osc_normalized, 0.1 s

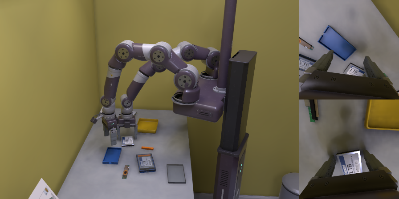R 429 126 837, 0 0 -100, -83 -56 0, 86. L 435 286 904, 0 0 -100, 82 -57 0, 94. Base. Camera -420 1451 1736, 43 -81 -39, -88 -47 1

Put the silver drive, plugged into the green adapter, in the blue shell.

[0.000, 0.000, 0.000, 0.000, 0.000, 0.000, 0.02, 0.000, 0.000, 0.000, 0.000, 0.000, 0.000, -1.00, 0.000, 0.000, 0.000]
